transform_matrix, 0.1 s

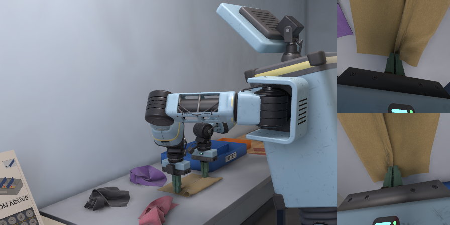R 469 -99 18, -1 0 -100, 100 1 -1, 2. L 470 114 19, 0 -1 -100, -100 1 0, 2. Base. Camera -379 1241 534, 61 -78 -14, -79 -61 -5
right matrix: -0.010 1.000 -0.006 0.469 1.000 0.010 -0.002 -0.099 -0.002 -0.006 -1.000 0.018; gripper: 0.002
left matrix: -0.007 -1.000 0.001 0.470 -1.000 0.007 -0.012 0.114 0.012 -0.001 -1.000 0.019; gripper: 0.002
base: 0.000 0.000 0.000

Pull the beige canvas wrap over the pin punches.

right matrix: -0.010 1.000 -0.007 0.462 1.000 0.010 -0.005 -0.101 -0.005 -0.007 -1.000 0.016; gripper: 0.003
left matrix: -0.008 -1.000 0.001 0.465 -1.000 0.008 -0.006 0.116 0.006 -0.001 -1.000 0.018
